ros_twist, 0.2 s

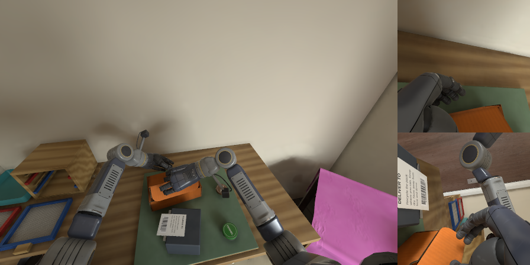R 501 16 149, 46 52 -72, -52 82 26, 32, tips 15 23 124, 24 70 126, 6 69 126, -10 40 66, -21 39 59. L 641 9 109, -24 -82 -52, -86 -7 50, 80, tips 15 1 124, 21 -94 126, 4 -94 125, -12 -94 122, -27 -95 107. Base. Camera 120 -17 644, 81 -16 -56, -19 -98 0

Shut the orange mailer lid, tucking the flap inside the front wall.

right_twist: {linear: {x: 0.035, y: 0.008, z: 0.001}, angular: {x: 0.00, y: 0.00, z: 0.00}}
right_gripper: {position: 0.035}
right_thumb: {thumb_x: 0.000, thumb_y: 0.000, thumb_z: 0.000}
right_index: {index_x: 0.000, index_y: 0.000, index_z: 0.000}
right_middle: {middle_x: 0.000, middle_y: 0.000, middle_z: 0.000}
right_ring: {ring_x: 0.000, ring_y: 0.000, ring_z: 0.000}
right_little: {little_x: 0.000, little_y: 0.000, little_z: 0.000}
left_twist: {linear: {x: -0.004, y: 0.015, z: -0.002}, angular: {x: 0.00, y: 0.00, z: 0.20}}
left_gripper: {position: 0.080}
left_thumb: {thumb_x: 0.000, thumb_y: 0.000, thumb_z: 0.000}
left_index: {index_x: 0.000, index_y: 0.000, index_z: 0.000}
left_middle: {middle_x: 0.000, middle_y: 0.000, middle_z: 0.000}
left_ring: {ring_x: 0.000, ring_y: 0.000, ring_z: 0.000}
left_little: {little_x: 0.000, little_y: 0.000, little_z: 0.000}
cmd_vel: {linear: {x: 0.000, y: 0.000}, angular: {z: 0.00}}
